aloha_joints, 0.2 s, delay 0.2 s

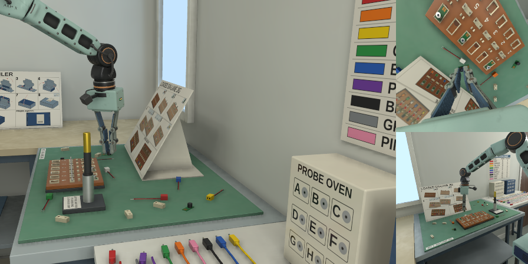R joints -4 25 21 94 -6 57 -34, 519 197 87, 7 9 -99, -86 51 -1, 10. Torso joints 256. Base. Camera 396 -974 374, 33 92 -20, 94 -33 3
[-0.070, 0.432, 0.366, 1.642, -0.107, 0.997, -0.585, 0.07, 0.256, 0.000, 0.000, 0.000]

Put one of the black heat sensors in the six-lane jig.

[0.001, 0.401, 0.514, 1.767, -0.088, 0.961, -1.043, 0.00, 0.256, 0.000, 0.000, 0.000]
